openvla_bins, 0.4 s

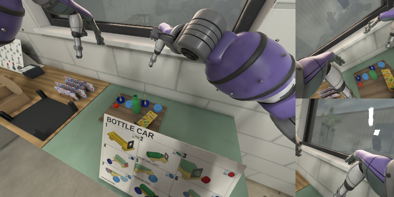R 19 -183 407, -41 20 89, 10 -96 26, 96, tips 15 -12 123, 21 106 124, 4 106 125, -13 107 122. L -191 -173 364, 0 71 71, -25 69 -68, 96, tips 15 12 123, 23 -106 124, 6 -106 125, -10 -41 66. Base. Camera 566, 0 -71 -71

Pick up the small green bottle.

128 128 128 128 128 128 255 128 128 128 128 128 128 128 128 128 128 128 128 128 128 128 128 128 128 255 128 128 128 128 128 128 128 128 128 128 128 128 137 118 132
